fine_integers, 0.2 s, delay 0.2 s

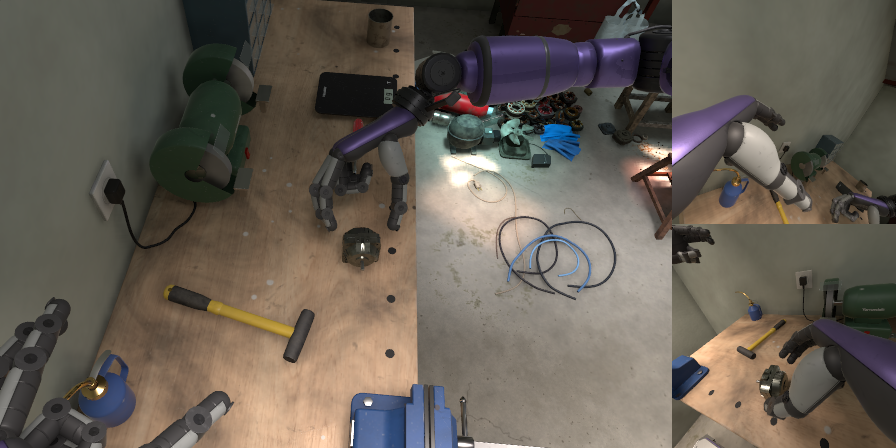R 557 -502 93, -6 70 -71, 100 9 0, 105, tips 26 16 218, 42 147 219, 11 147 219, -17 71 115, -38 70 103. L 809 -39 417, -19 -92 -35, -92 29 -27, 168, tips 26 19 216, 41 -182 218, 11 -183 219, -17 -70 116, -37 -69 104. Camera 588 149 981, 2 -58 -81, -100 -8 3
55677,-50193,9318,-16679,-18300,-6931,10459,2603,1635,21772,4161,14706,21947,1112,14723,21932,-1710,7074,11507,-3797,6968,10302,80888,-3927,41658,10660,-17969,10757,16800,2630,1881,21610,4133,-18210,21842,1102,-18289,21925,-1730,-7010,11579,-3725,-6852,10414

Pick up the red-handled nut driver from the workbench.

56004,-53728,14905,-16591,-18323,-6838,10432,2605,1655,21774,4164,14684,21947,1111,14790,21927,-1716,7076,11514,-3703,6874,10424,80888,-3918,41661,10675,-17977,10768,16800,2620,1847,21620,4140,-18216,21840,1024,-18291,21926,-1742,-6985,11600,-3684,-6848,10410
